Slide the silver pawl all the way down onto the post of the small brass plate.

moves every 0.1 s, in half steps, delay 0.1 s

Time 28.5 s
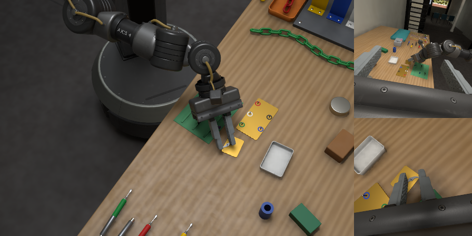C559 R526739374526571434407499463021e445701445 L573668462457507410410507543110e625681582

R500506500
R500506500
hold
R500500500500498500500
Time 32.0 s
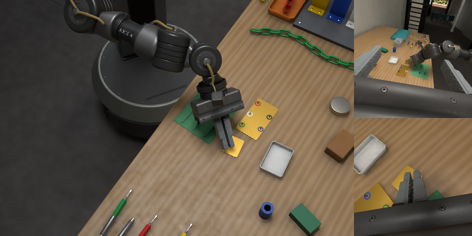C559 R527739374527571435407500462005e445700445 L573669462457507410410507543110e625681582

R497478505500502500500
R494478512506506501500
R492482520513512505500
R489490530520518506500
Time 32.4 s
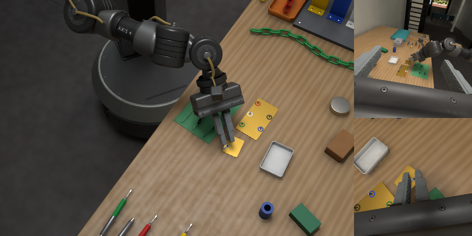C559 R526735376524574436406501466009e447700445 L573668462457507410410507543110e625681582

R489498535524522506500
R490510537524524506500
R490520533523522508500
R493526521520518506500
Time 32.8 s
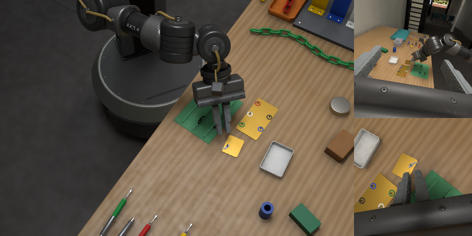C559 R524736383511584446402501481009e455700449 L573668463457507410410507543110e625681582

R497522510514514503500
R498516504510510503500
R498510504505506503500
R497504501504502502500
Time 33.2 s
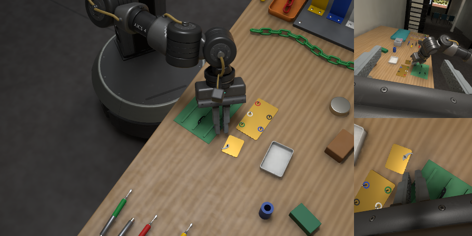C559 R524740384506588453401500489009e458698450 L573668462457507410410507543110e625681582

R498502499
hold
R500502500
hold
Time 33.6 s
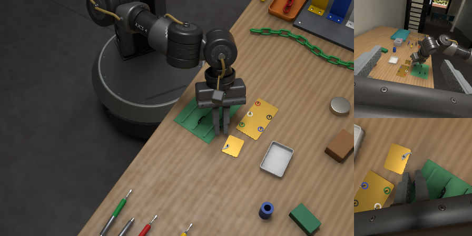C559 R524740384505588453401500489009e459697450 L573668462457507410410507543110e625681582

hold
hold
R501500503500494500500
R501500503500484500500
R503500504500474500500
